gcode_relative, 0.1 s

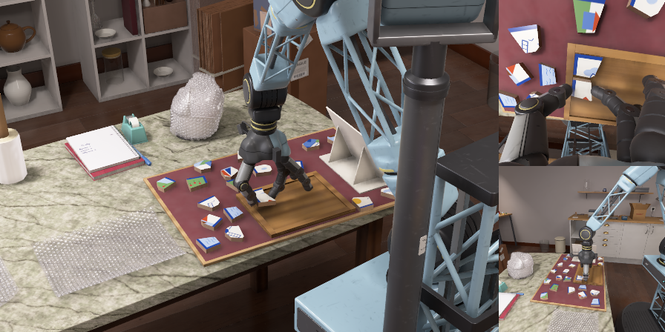R 591 2 816, 0 3 -100, -7 -100 -3, 33, tips 0 -30 176, 30 110 168, 0 27 179, -30 110 168. Base. Camera -690 913 1878, 70 -48 -53, -57 -82 -2

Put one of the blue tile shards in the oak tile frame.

G91 G1 X-0.2 Y0.2 Z-4.0 A0.0 B0.0 C0.0 S18.5
